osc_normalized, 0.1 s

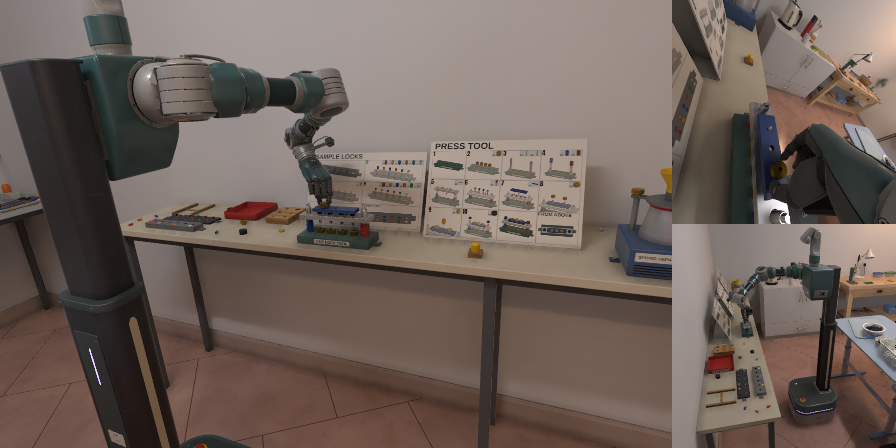R 538 -179 128, 0 0 -100, -58 -81 0, 19, tips 15 23 125, 15 71 125, 7 43 74, -10 40 66, -21 39 59. Base. Camera -548 -750 457, 85 42 -31, 42 -91 -8

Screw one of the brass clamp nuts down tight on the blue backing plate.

[0.003, -0.002, 0.002, 0.000, 0.002, 0.338, 0.60, 0.000, 0.000, 0.000, 0.000, 0.000, 0.000, 0.000, 0.000, 0.000, 0.000, 0.000, 0.000, 0.000, 0.000, 0.000, 0.000, 0.000, 0.000]
